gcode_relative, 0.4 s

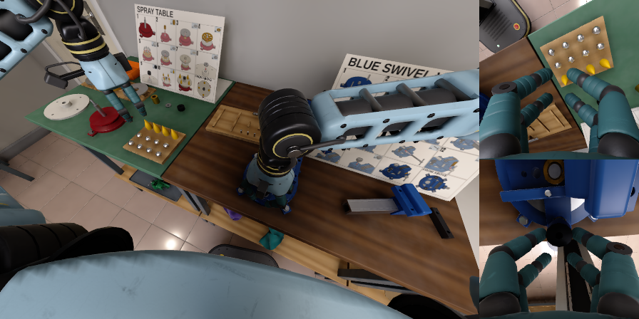R 278 -15 92, 0 0 -100, -29 -96 0, 28, tips 18 -22 131, 19 22 131, -19 18 131, -19 -18 131. L 399 350 181, 0 0 -100, 62 79 0, 16, tips 19 17 131, 19 -16 131, -19 -16 131, -19 16 131. Base. Camera 123 15 455, 55 10 -83, 19 -98 0

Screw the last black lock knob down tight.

T1 G91 G1 X7.2 Y12.3 Z0.5 A0.0 B0.0 C-45.1 S9.9
T1 M100 (thumb) 0.9 12.0 -6.4
T1 M100 (index) 0.0 -22.4 -9.9
T1 M100 (middle) 0.0 -23.5 -10.4
T1 M100 (ring) 0.0 23.3 -10.4
